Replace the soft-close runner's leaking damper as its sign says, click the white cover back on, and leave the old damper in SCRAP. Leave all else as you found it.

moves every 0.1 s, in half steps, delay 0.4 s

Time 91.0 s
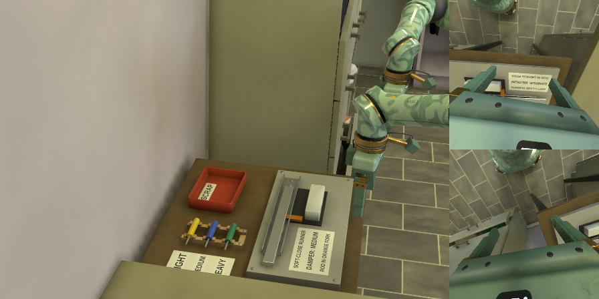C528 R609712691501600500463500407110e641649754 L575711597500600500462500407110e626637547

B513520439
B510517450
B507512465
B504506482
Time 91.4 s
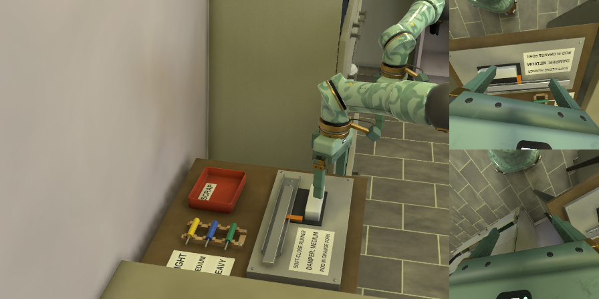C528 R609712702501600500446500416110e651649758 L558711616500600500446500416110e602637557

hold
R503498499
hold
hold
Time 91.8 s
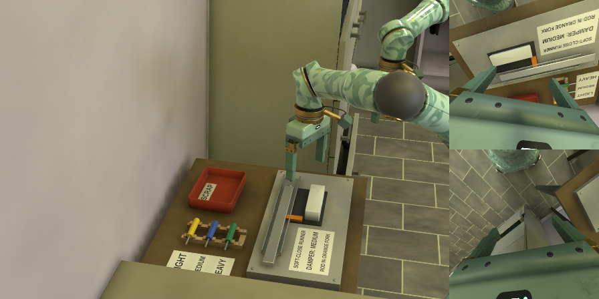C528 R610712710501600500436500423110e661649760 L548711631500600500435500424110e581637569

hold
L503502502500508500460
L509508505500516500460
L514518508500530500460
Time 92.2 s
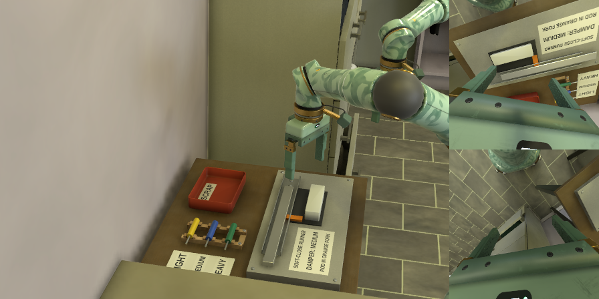C528 R610712710501600500436500424110e661649760 L548711632500600500435500424110e580637569

L519526512500544500487
L521532515500552500500
L521536515500556500500
L519536514500556500500
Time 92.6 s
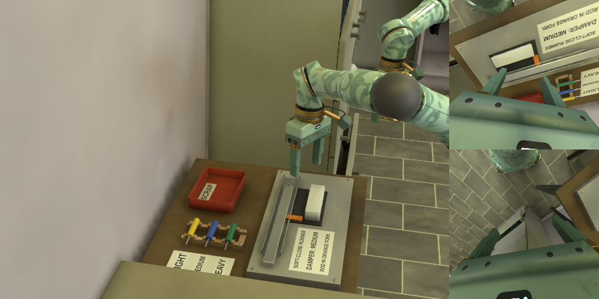C528 R610712710501600500436500424110e661649760 L549712633500600500429500429070e580638569

L517536510500556500500
L515536509500556500500
L512534507500556500500
L509530505500548500500
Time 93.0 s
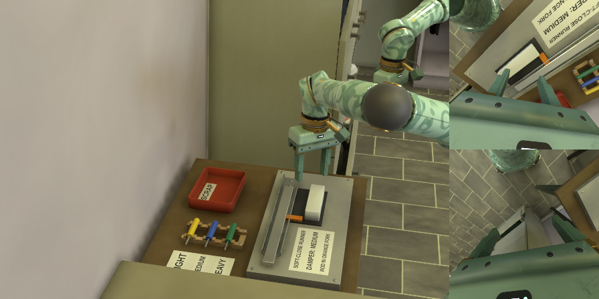C528 R610712710501600500436500424110e661649760 L553719636500600500408500462058e576643570

L505526503500540500500e490526496
L503518502500528500500
L503510499500518500500
hold
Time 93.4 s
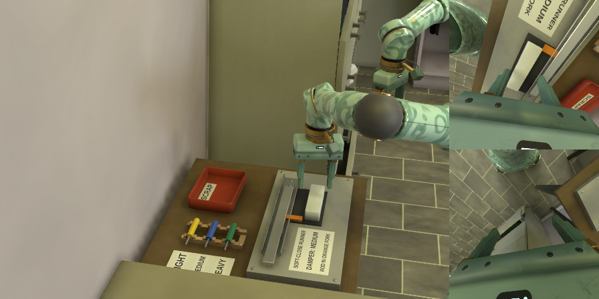C528 R610712710501600500436500424110e661649760 L556727638500600500400500502058e573649571

hold
L500500500
L500500500
L500500500
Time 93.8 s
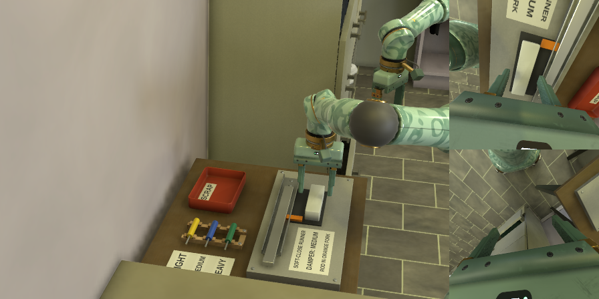C528 R610712710501600500436500424110e661649760 L556731638500600500402500521058e571652571

L501510498
L503522499
L502528501
L500526500
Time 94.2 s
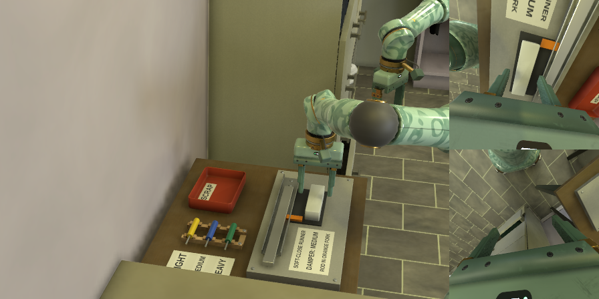C528 R610712710501600500436500424110e661649760 L556731638500600500402500521058e571652571

L500524500
L501518498
L502510501
hold
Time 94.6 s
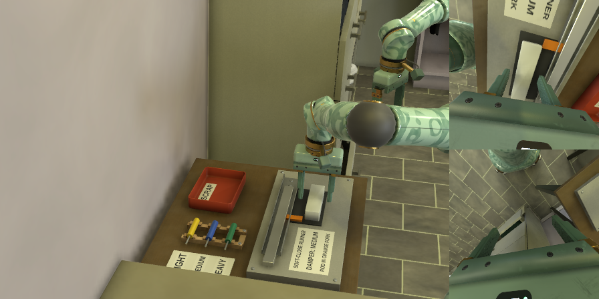C528 R610712710501600500436500424110e661649760 L556735638500600500402500521058e570653572

L500498500
L501498498500502500460
L501498498500502500460
L500498500500500500460
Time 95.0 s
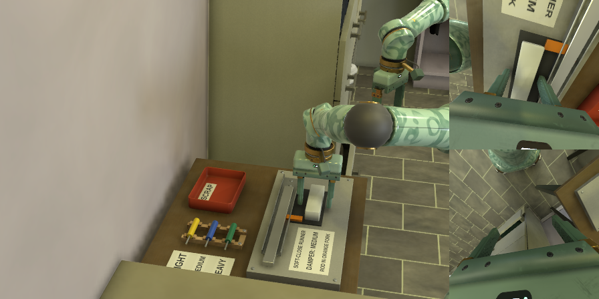C528 R610712710501600500436500424110e661649760 L556739638500600500402500521058e569654573

L500498500500500500490
L500498500502500501490
L500498500500500500490
hold
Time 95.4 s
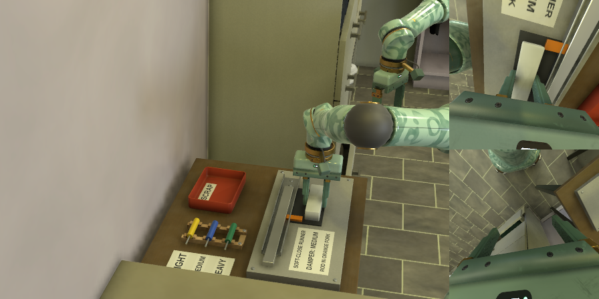C528 R610712710501600500436500424110e661649760 L557739638500600500402500522034e569654573

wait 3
L500490500
L500482500
L501470498
L504464500
L513462506
L525466513
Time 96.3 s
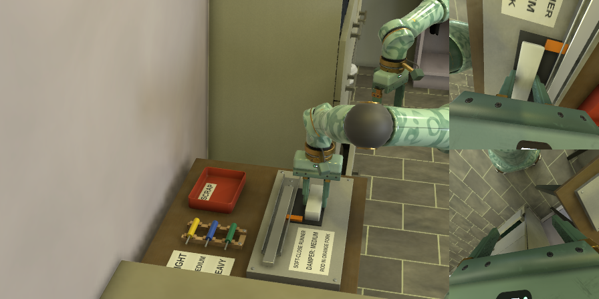C528 R610712710501600500436500424110e661649760 L556738638500600500402500522034e569654573

L543482522500500500500e498482515
L555498529
L560512532
L555522529
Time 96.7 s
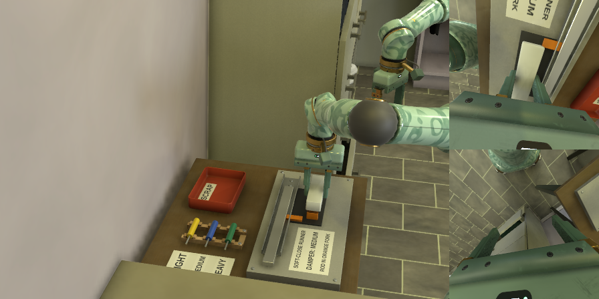C528 R610712710501600500436500424110e661649760 L557731638500600500402500522034e571651572

L537538520
L520548510
L507540504
L503524499
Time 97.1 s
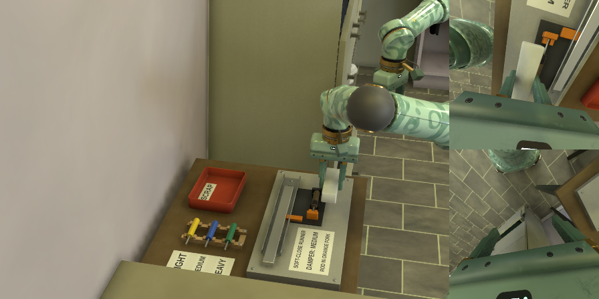C528 R610712710501600500436500424110e661649760 L568730644500600499402500522034e569646578

hold
hold
hold
L500500500500500500519
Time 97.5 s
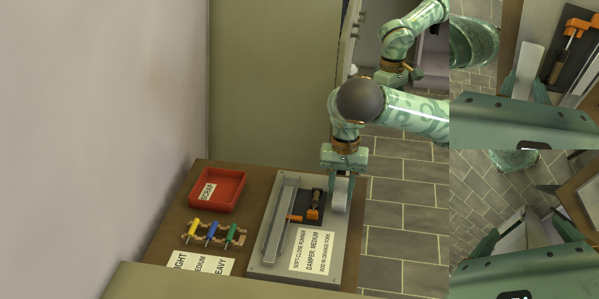C528 R610712710501600500436500424110e661649760 L573739647500600500402500522034e566647585

hold
hold
L500500500
L500498500
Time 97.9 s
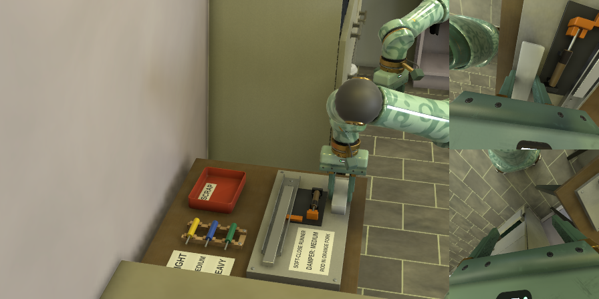C528 R610712710501600500436500424110e661649760 L573740646500600500402500522034e565647585

L500486500
L500472500e507496488
L493462496
L482458491500500500479
L463472487
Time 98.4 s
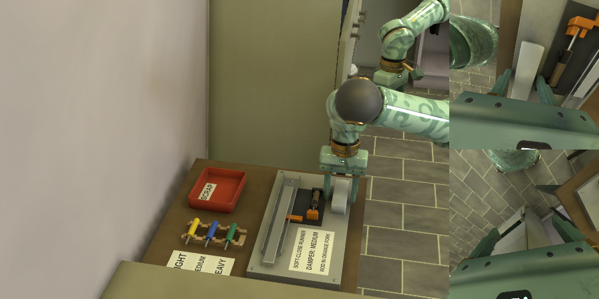C528 R610712710501600500436500424110e661649760 L573740647500600500402500522053e565647585

L449492483
L442506481
L446512481
L465524488
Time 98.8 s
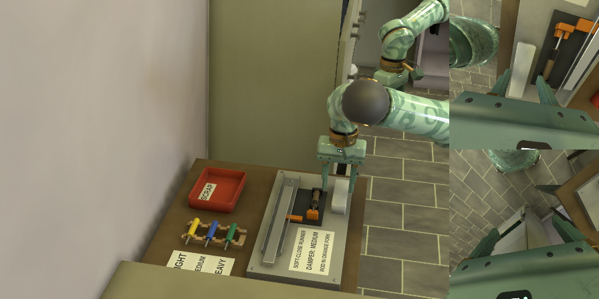C528 R610712710501600500436500424110e661649760 L570732646500600500402500522053e568646581

L483532494
L494528499
L498518499
hold
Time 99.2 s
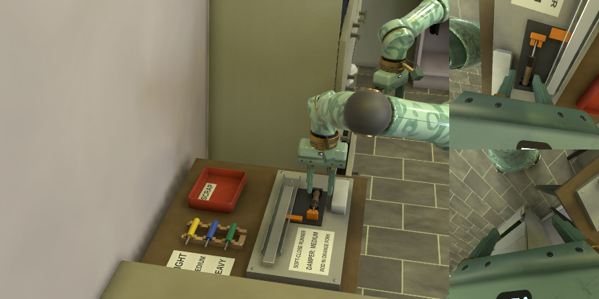C528 R610712710501600500436500424110e661649760 L559734642501600500402501522032e569649576

hold
hold
L503500499500500500468
hold
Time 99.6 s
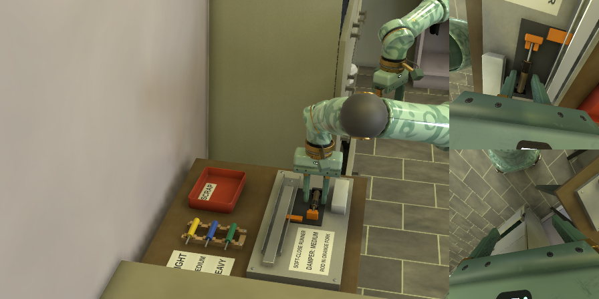C528 R610712710501600500436500424110e661649760 L557739642500600500402500522032e567652578

L500498500
hold
hold
hold
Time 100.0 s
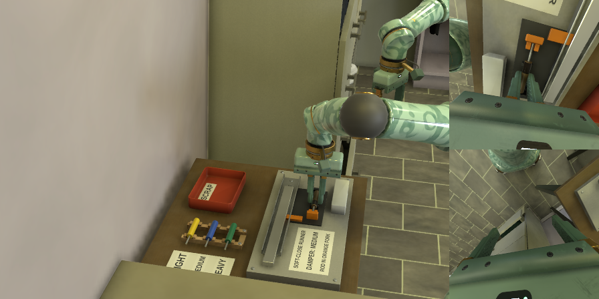C528 R610712710501600500436500424110e661649760 L557739642500600500402500522012e567652578

hold
L500488500
L497472501
L487456506e507490493
L469448512e504484500
L437464522
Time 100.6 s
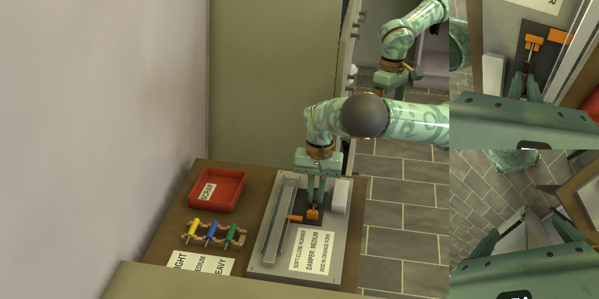C528 R610712710501600500436500424110e661649760 L557739642500600500402500522012e567652578

L410486532
L397500538
L394502538
L394502538
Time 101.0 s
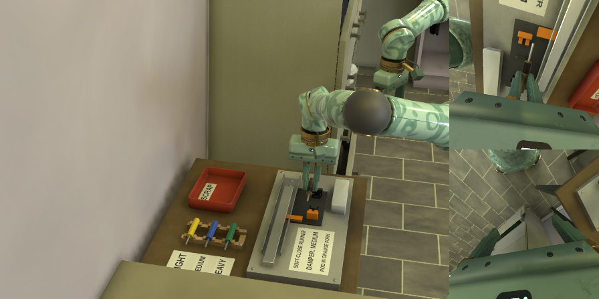C528 R610712710501600500436500424110e661649760 L552730643500600500402500522012e568649577

L394502538
L394504538
L397508538
L412528533502500504500
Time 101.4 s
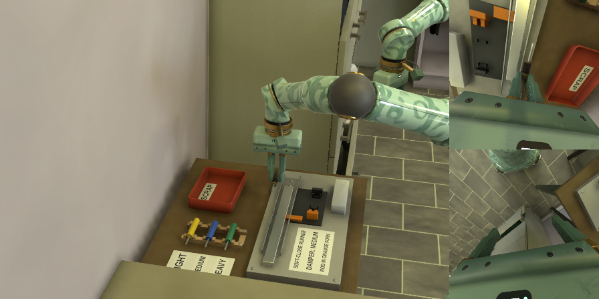C528 R610712710501600500436500424110e661649760 L531730652501600499402501522012e563647591

L430550525
L457558513
L482554506
L497538501
